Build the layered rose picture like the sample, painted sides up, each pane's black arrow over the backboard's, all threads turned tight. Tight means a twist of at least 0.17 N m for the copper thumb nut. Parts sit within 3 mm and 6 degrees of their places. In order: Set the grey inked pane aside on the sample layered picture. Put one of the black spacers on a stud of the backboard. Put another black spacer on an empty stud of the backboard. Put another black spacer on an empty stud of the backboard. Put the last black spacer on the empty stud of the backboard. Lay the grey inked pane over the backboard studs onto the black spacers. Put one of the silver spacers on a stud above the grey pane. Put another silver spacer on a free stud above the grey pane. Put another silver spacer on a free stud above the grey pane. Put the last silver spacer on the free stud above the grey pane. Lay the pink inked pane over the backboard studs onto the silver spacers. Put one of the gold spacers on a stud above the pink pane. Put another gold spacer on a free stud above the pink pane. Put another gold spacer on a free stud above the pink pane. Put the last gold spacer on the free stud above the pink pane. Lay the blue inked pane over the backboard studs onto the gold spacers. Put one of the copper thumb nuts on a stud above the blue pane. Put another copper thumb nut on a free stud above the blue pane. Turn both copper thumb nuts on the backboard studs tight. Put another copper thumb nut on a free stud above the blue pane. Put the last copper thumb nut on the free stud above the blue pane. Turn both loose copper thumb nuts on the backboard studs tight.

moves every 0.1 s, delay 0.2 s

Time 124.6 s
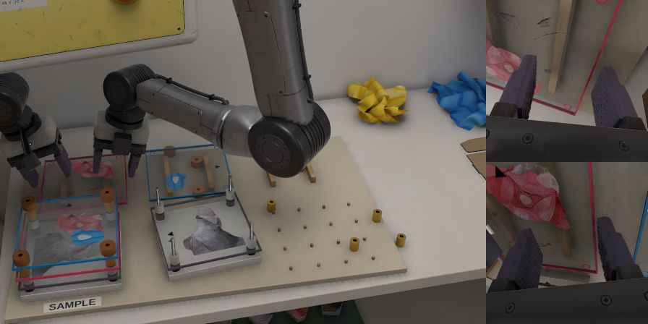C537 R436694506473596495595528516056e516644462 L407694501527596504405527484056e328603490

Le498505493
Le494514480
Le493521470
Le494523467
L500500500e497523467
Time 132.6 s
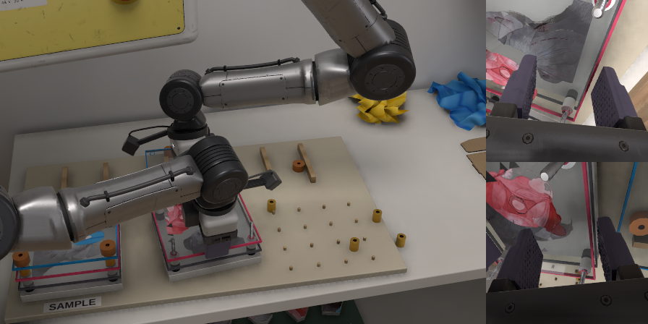C537 R477687480508596474472527592056e553625489 L484687453492596526528527408056e414638406

R527491506507539501500 L450486515496486498500
R526500506509546499500 L446491516494482498500
R525503507509547498500 L445492516494480497500e478503493
R524503507509547496500 L445492517494478497500
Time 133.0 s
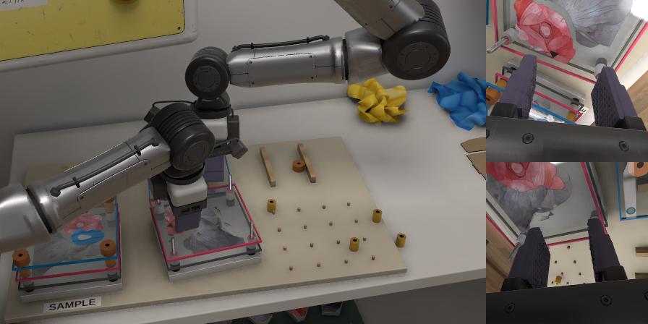C537 R487678482498598481511520597031e568610483 L467677458491597521542522412056e404639401

R525504507508547495500 L445492517494477496500
R530506506507546494500e512482472 L446491516494476495500
R534510506506542494500 L447491516495477495500
R532519506504527495500 L447491517496479496500
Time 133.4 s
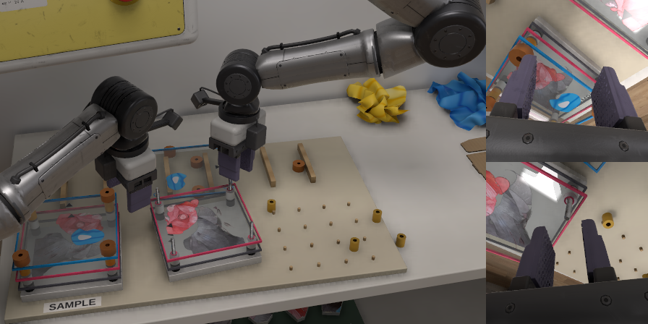C537 R496679485495600494564508576030e574604476 L448674464492599510564513425056e398639399

R527527506 L448491517496481496500
R517529504 L451492516497484496500
R509524501 L457493514498488497500
R502514499 L467495511499493499500
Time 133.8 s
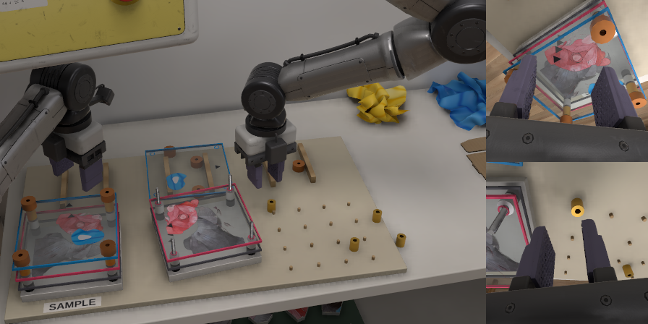C537 R509686487500600500589500545030e577599470 L426670471497600502584504447056e393639398

R500505500 L477497508
R500501500500500500500 L489499505
R500500500 L496500501
hold
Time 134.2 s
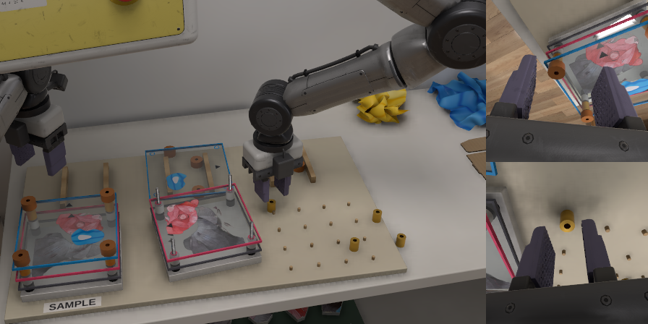C537 R511693487500600500589499546030e576600469 L411668476500600500590500457056e389641400

hold
hold
hold
R500507500
R500515500
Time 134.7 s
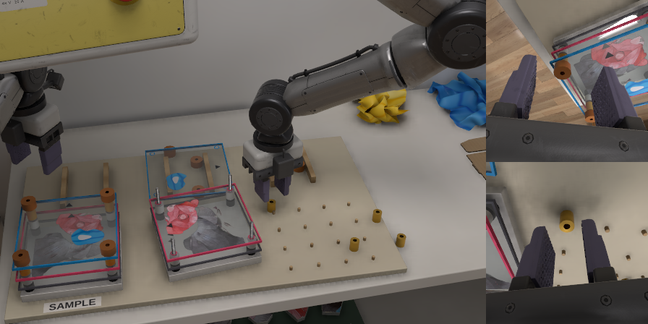C537 R511693487500600500589500545030e576600469 L411668476500600500590500457056e389641400

R499519499
R500517499500500500470
R500511500
R501505500
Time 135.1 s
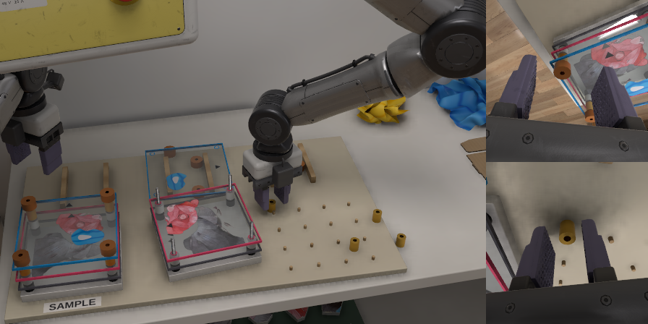C537 R511699487500600500589500545030e574603467 L411668476500600500590500457056e389641400

R500501500
hold
hold
hold
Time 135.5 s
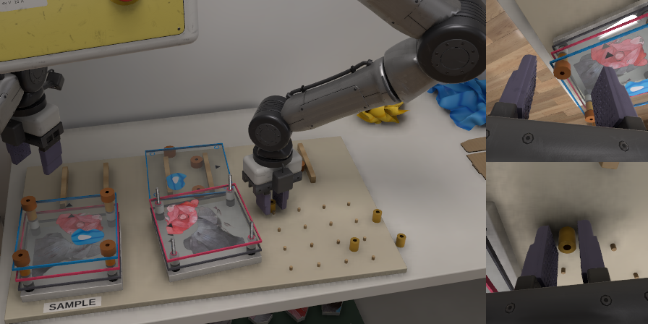C537 R511701487500600500589500545019e573605467 L411668476500600500590500457056e389641400

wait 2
R500491500
R499481500
R494468500500498500500
R487461500500495500500
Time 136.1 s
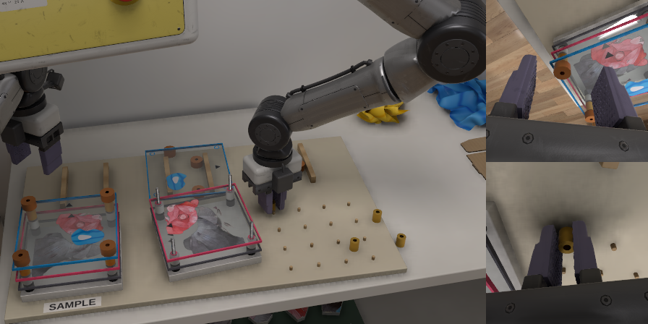C537 R511700487500600500589500545015e573605467 L411668476500600500590500457056e389641400

R477458500500485500500
R469461499500476500500
R466466499500474500500
R469473499499479500500
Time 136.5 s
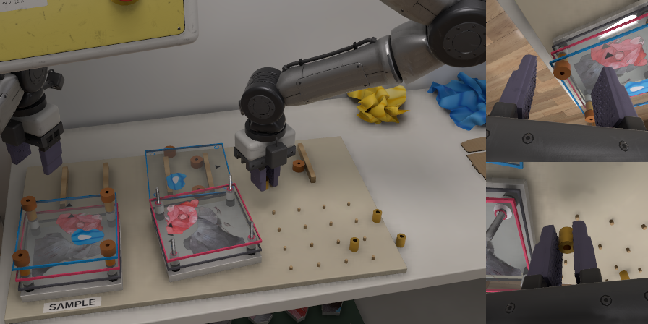C537 R506685487500600500585500553015e576600470 L411668476500600500590500457056e389641400

R477486500499488500500
R484498500500495500500
L500500500500500499500
hold
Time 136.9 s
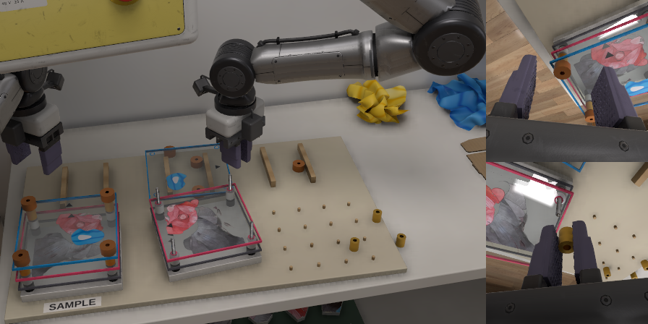C537 R494674487500600500566500575015e572607474 L411668476500600500590500457056e389641400

R500500501
hold
hold
hold
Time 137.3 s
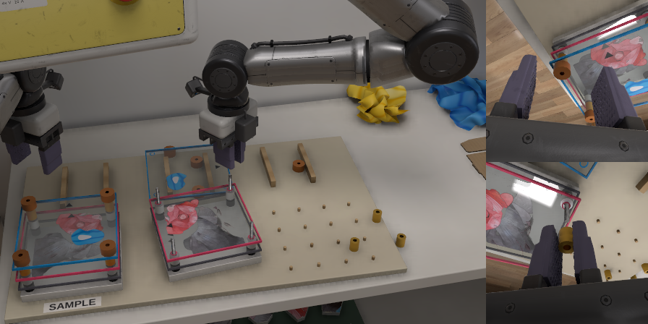C537 R492675487500600500565500576015e570609473 L411668476500600500590500457056e389641400

hold
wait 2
R501505500
R501510499
R501511499
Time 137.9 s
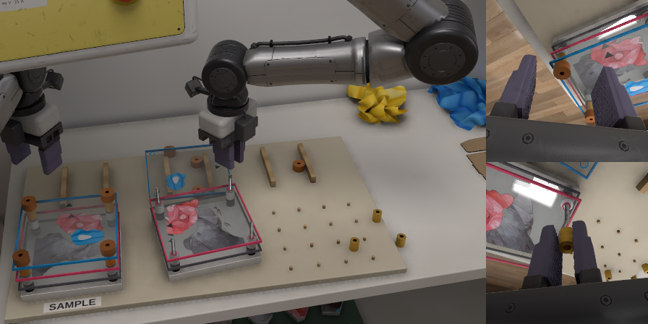C537 R492675487500600500565500576015e570609473 L411668476500600500590500457056e389641400

R500508500
R500506500
R500507500
R500511500
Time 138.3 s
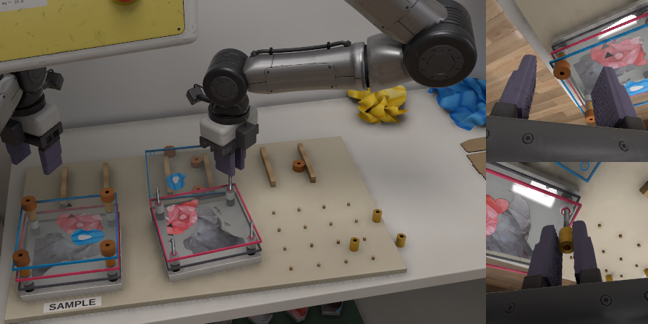C537 R492679487500600500565500576015e569610472 L411668476500600500590500457056e389641400

R500515500
R500518500
R500517500500500500513
R500511500
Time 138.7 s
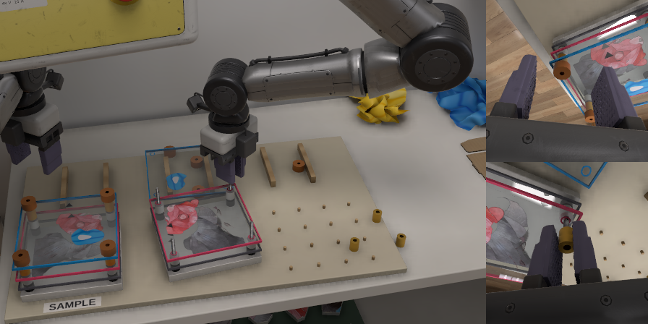C537 R492684487500600500565500576015e568611472 L411668476500600500590500457056e389641400

R500505500
hold
hold
hold
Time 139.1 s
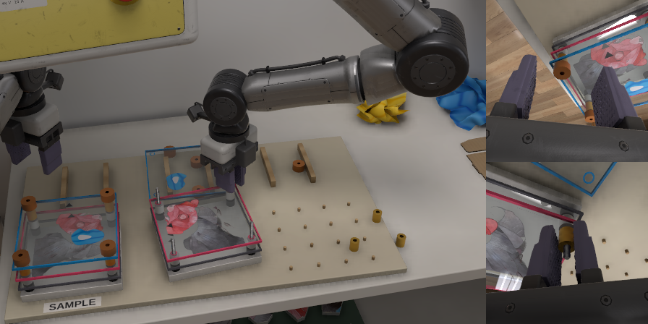C537 R492688487500600500565500576021e567613471 L411668476500600500590500457056e389641400

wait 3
R501490499
R504480499500500500503
R519476498500501500500
R535481497500502500500
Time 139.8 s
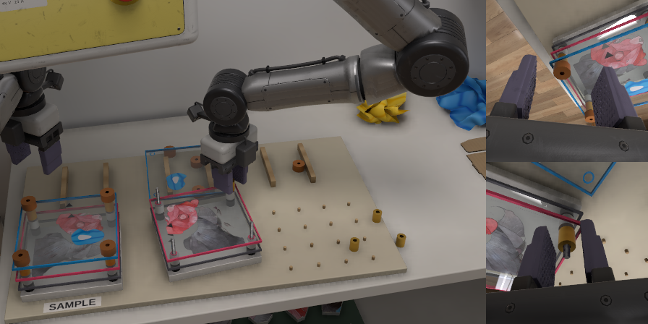C537 R492687487501600500565499576028e567613471 L411668476500600500590500457056e389641400

R549491496500504500500
R554501495500506501500 L501500500
R557507495500508500500
R558507495500509500500
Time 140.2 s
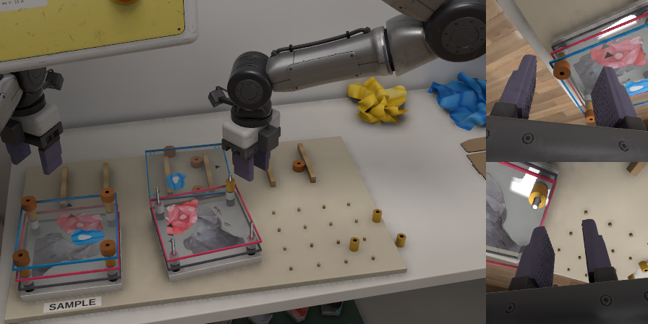C537 R504679485500600500567500574031e577598475 L411668476501600500590499457056e389641400

R557507495500509500500e510455532
R557507495500509500500e504461538
R556508495500508500500e500468537
R555507495499507500500e497476530
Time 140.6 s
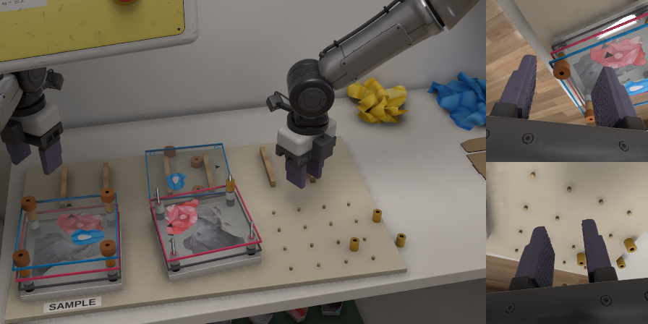C537 R531682483500600500576500564031e585573489 L411668476501600500590499457056e389641400

R548506495499505500500e498483519
R537506496500504500500e499491508
R527510496e500499500
R519514498
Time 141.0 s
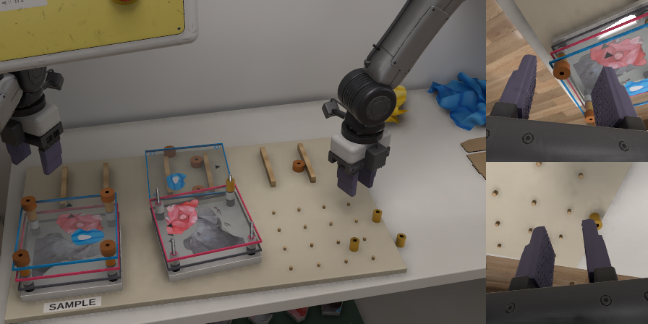C537 R552685481500600500582500558031e584566498 L411668476500600500590500457056e389641400

R512517500
R506517499
R502512500
hold
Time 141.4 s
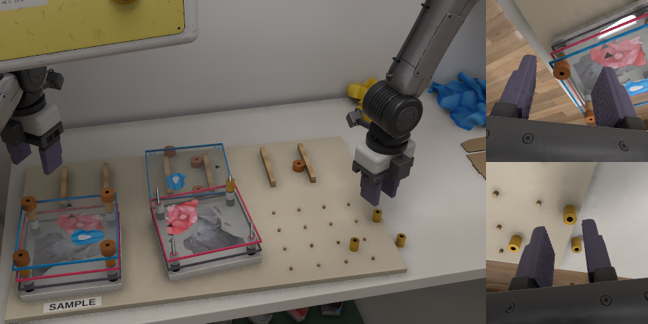C537 R558690480500600500582500557031e584568496 L411668476500600500590500457056e389640400

hold
hold
R500507499
R500515499
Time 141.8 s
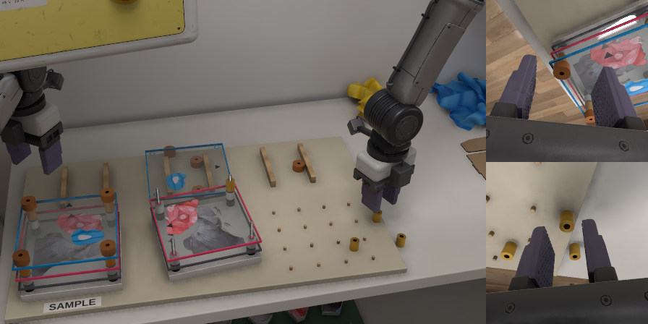C537 R559693480500600500582500557031e585570494 L411668476500600500590500457056e389640400

R500519499
R500517500500500500469
R500511501
R500505500
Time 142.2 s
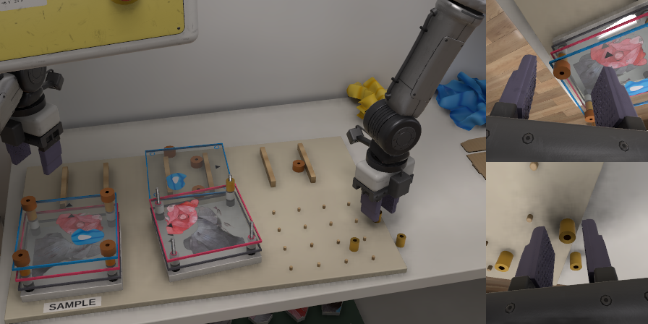C537 R559699480500600500583500556031e584574490 L411668476500600500590500457056e389640400

hold
hold
hold
hold
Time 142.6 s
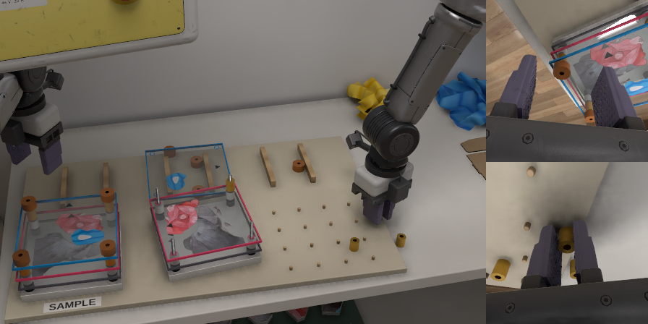C537 R559701480500600500582500557015e584577489 L411668476500600500590500457056e389640400

hold
R500490500
R498480499
R489469496
R477466491500499500500
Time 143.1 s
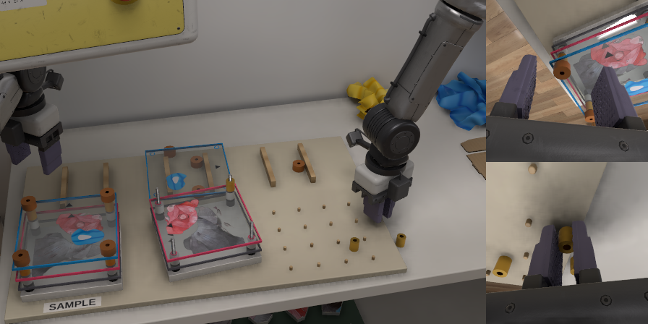C537 R559698480500600500582500557014e584576489 L411668476500600500590500457056e389640400

R463472485500498500500
R453482482500497500500
R447489479500497500500
R447490479500496500500
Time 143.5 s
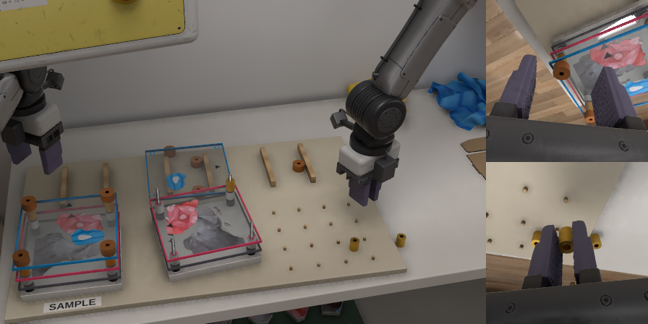C537 R548686476500600500581500558014e585569494 L411668476500600500590500457056e389640400

R448490479500495500500
R448491480500494500500
R447491480500494500500
R447491480500494500500
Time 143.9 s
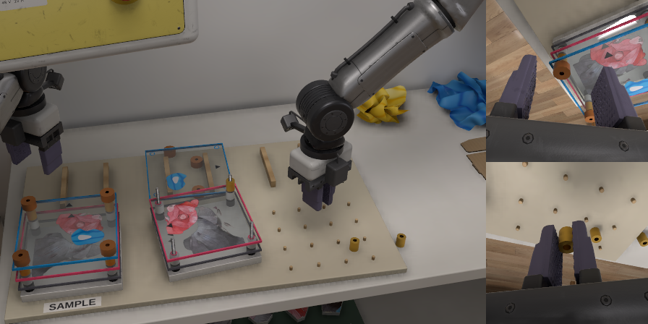C537 R524682466501600500577499564014e584582482 L411668476500600500590500457056e389640400

R447490479500494501500
R448490479500494501500
R448490480500495500500
R448491480500495500500
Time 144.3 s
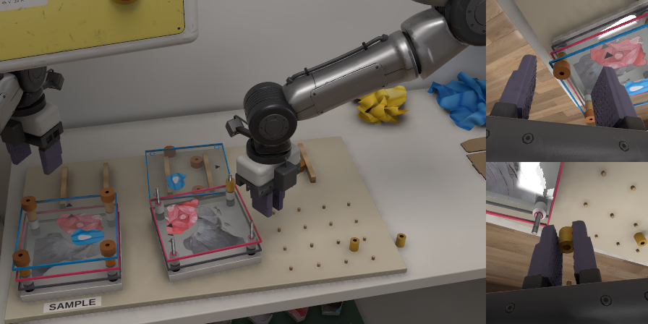C537 R505678459500600500572500570014e579594471 L411668476500600500590500457056e389640400

R447491480500495500500e463543465
R449491480500496500500e460539468
R456492483500497500500
R466495486
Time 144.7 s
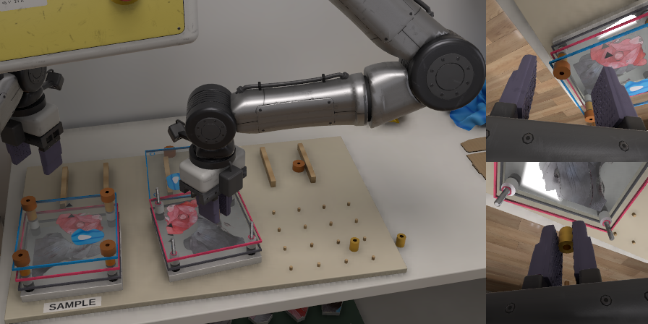C537 R484674451500600500567500575014e566611455 L411668476500600500590500457056e389641400

R477502491
R485507494
R493507498
R498503499
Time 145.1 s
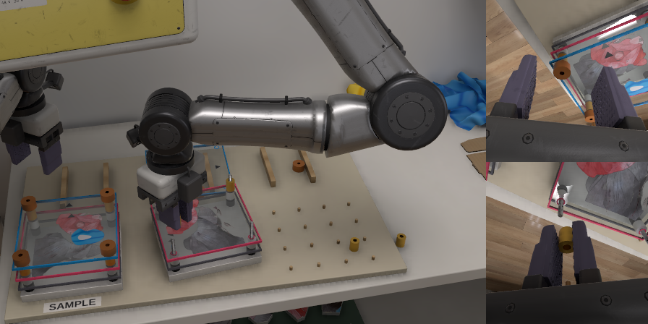C537 R470674446500600500565500576014e552622445 L411668476500600500590500457056e389640400

hold
hold
R500505500
R501509500
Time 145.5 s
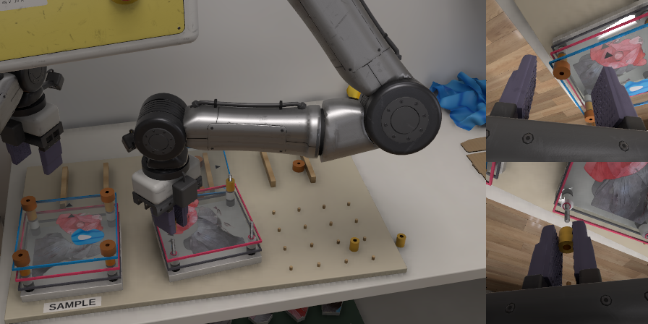C537 R470675446500600500565500576014e551623445 L411668476500600500590500457056e389640400

R501510501
R500508500
R500507500
R500507500
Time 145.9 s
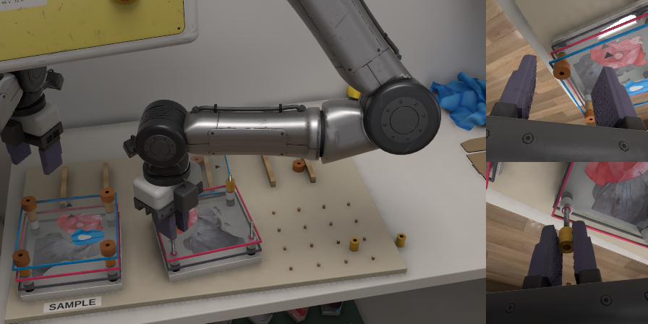C537 R470678446500600500565500576014e551623446 L411668476500600500590500457056e389640400

R500511500
R500515500
R500517500
R500517500500499500514
